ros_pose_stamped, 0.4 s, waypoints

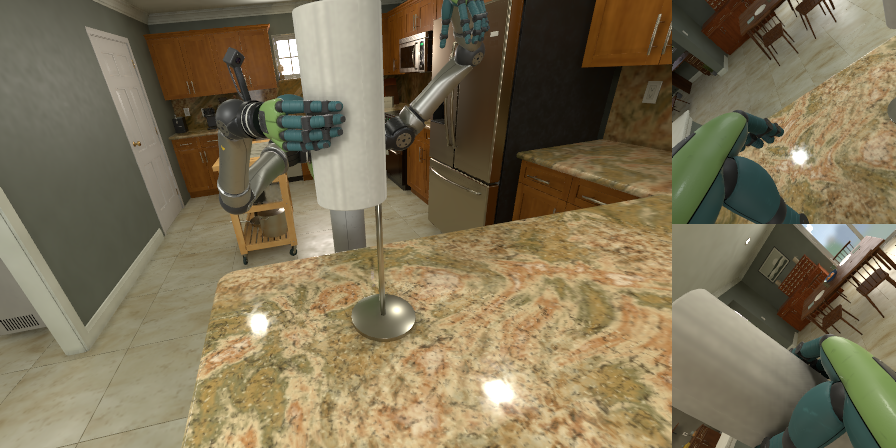R 735 -164 1435, 26 97 0, 97 -26 0, 93, tips 15 -7 124, 21 101 125, 4 100 126, -13 100 122, -28 100 104. L 395 239 1523, 0 0 -100, -100 -6 0, 96, tips 15 12 123, 21 -106 124, 4 -106 125, -13 -107 122, -28 -104 102. Camera 1229 -269 1483, -89 15 -44, 22 97 -10
right_pose: {position: {x: 0.7350, y: -0.1639, z: 1.4347}, orientation: {x: -0.562, y: -0.431, z: -0.561, w: 0.430}}
right_gripper: {position: 0.0930}
right_thumb: {thumb_x: 0.0145, thumb_y: -0.0073, thumb_z: 0.1236}
right_index: {index_x: 0.0207, index_y: 0.1012, index_z: 0.1255}
right_middle: {middle_x: 0.0040, middle_y: 0.1003, middle_z: 0.1261}
right_ring: {ring_x: -0.0129, ring_y: 0.1001, ring_z: 0.1223}
right_little: {little_x: -0.0284, little_y: 0.1003, little_z: 0.1043}
left_pose: {position: {x: 0.3953, y: 0.2392, z: 1.5229}, orientation: {x: 0.727, y: -0.687, z: 0.000, w: 0.000}}
left_gripper: {position: 0.0960}
left_thumb: {thumb_x: 0.0150, thumb_y: 0.0120, thumb_z: 0.1231}
left_index: {index_x: 0.0211, index_y: -0.1056, index_z: 0.1242}
left_middle: {middle_x: 0.0040, middle_y: -0.1062, middle_z: 0.1253}
left_ring: {ring_x: -0.0125, ring_y: -0.1069, ring_z: 0.1215}
left_little: {little_x: -0.0281, little_y: -0.1044, little_z: 0.1022}

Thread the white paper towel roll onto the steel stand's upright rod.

right_pose: {position: {x: 0.6689, y: -0.1057, z: 1.4428}, orientation: {x: -0.551, y: -0.445, z: -0.549, w: 0.444}}
right_gripper: {position: 0.0783}
right_thumb: {thumb_x: 0.0143, thumb_y: 0.0127, thumb_z: 0.1246}
right_index: {index_x: 0.0199, index_y: 0.0847, index_z: 0.1290}
right_middle: {middle_x: 0.0043, middle_y: 0.0896, middle_z: 0.1269}
right_ring: {ring_x: -0.0130, ring_y: 0.0928, ring_z: 0.1237}
right_little: {little_x: -0.0283, little_y: 0.1010, little_z: 0.1039}
left_pose: {position: {x: 0.3951, y: 0.2391, z: 1.5230}, orientation: {x: 0.727, y: -0.687, z: 0.000, w: 0.000}}
